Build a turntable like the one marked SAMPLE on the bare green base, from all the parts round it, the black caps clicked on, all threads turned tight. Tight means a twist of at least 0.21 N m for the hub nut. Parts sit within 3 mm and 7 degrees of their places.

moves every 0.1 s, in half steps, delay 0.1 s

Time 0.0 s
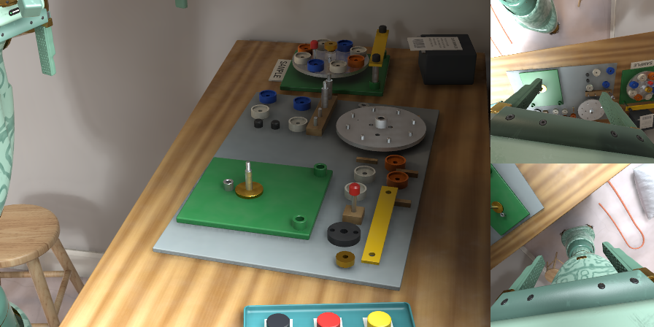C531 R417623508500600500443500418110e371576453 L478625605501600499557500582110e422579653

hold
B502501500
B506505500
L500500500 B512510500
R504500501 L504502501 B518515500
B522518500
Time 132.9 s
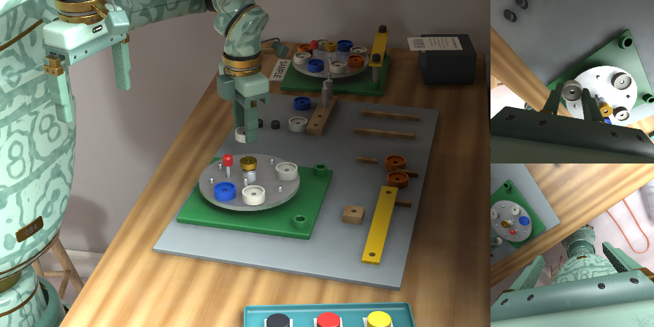C531 R443630510500600500443500418110e399583453 L495681572499600500543501410035e483634643

L497514489
Le501496498
hold
hold
L498508501
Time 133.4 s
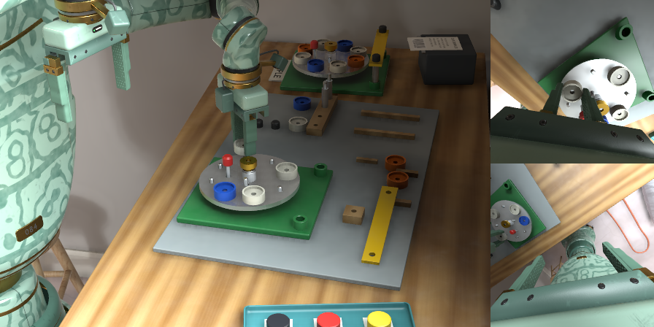C531 R443630510500600500443500418110e399583453 L494684568500600500543500410035e485636640

L498514501
L499516502
L500512500
L498510499
L500508500
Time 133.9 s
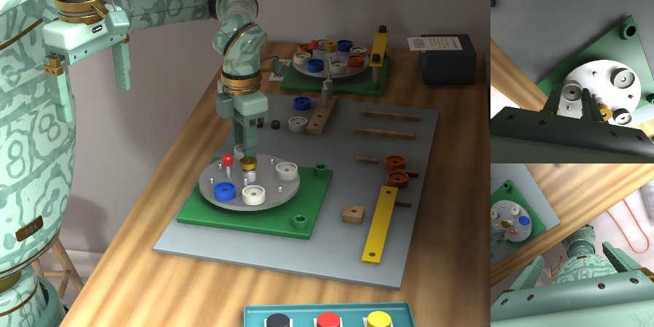C531 R443630510500600500443500418110e399583453 L494687568499600500543500410035e485637640

L500506500
L498504499
hold
hold
hold
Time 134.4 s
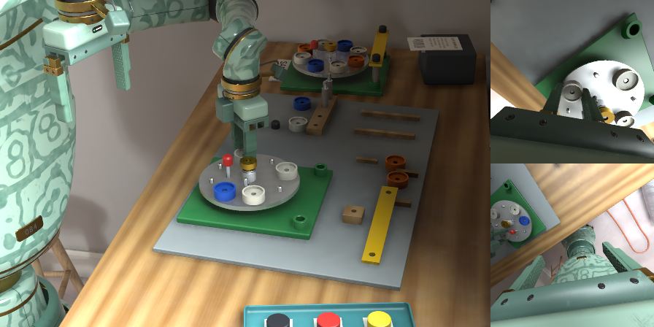C531 R443630510500600500443500418110e399583453 L494689568500600500543500410035e485637640

L500500500498500499510
hold
hold
hold
L499484502
L502460501
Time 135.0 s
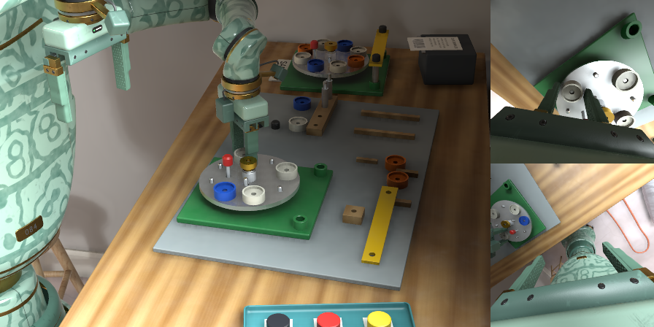C531 R443630510500600500443500418110e399583453 L494689568500600499543499410045e484637640

L524454497500494500504
L562468489502488501500
L590484485500486500500
L603498485500484500500
L605504486501484498500
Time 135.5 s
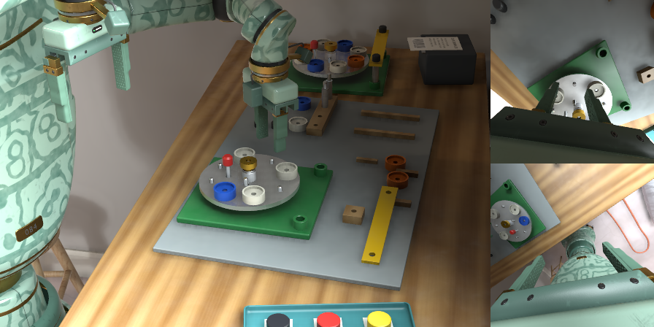C531 R443630510500600500443500418110e399583453 L509681566499600499551500414049e487636636

L605508486501484498500
L603512485499484498500
L605516484499484498500
L605518484501484498500
L605518486501484496500
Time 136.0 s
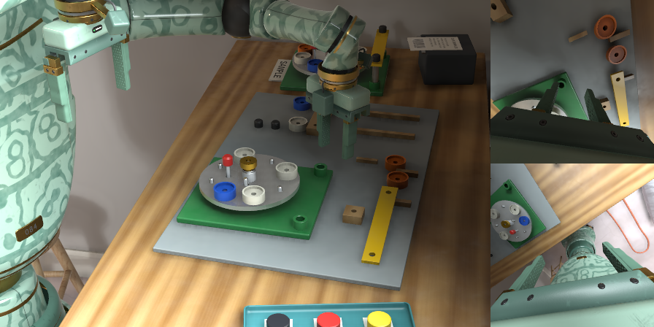C531 R443630510500600500443500418110e399583453 L537684562499600500563501422049e494639622

L596520485499484496500
L585522488499482496500
L567522491501482496500
L544522492501484498500
L526518495501488498500
